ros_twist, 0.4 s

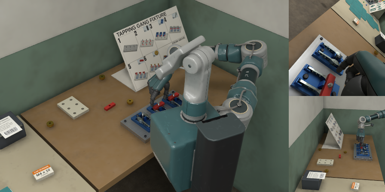R 480 -85 84, 1 5 -100, -35 94 4, 42, tips 15 8 124, 15 85 126, 6 44 65, -10 41 57, -22 40 52. Base. Camera -713 475 1159, 72 -30 -62, -38 -92 0

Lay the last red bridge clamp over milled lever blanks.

twist: {linear: {x: 0.105, y: 0.026, z: 0.046}, angular: {x: 0.00, y: 0.00, z: -0.49}}
gripper: {position: 0.048}
thumb: {thumb_x: 0.000, thumb_y: -0.011, thumb_z: 0.000}
index: {index_x: 0.000, index_y: 0.011, index_z: 0.000}
middle: {middle_x: 0.000, middle_y: -0.002, middle_z: 0.017}
ring: {ring_x: 0.000, ring_y: 0.000, ring_z: 0.010}
little: {little_x: -0.001, little_y: -0.001, little_z: 0.011}
cmd_vel: {linear: {x: 0.000, y: 0.000}, angular: {z: 0.000}}
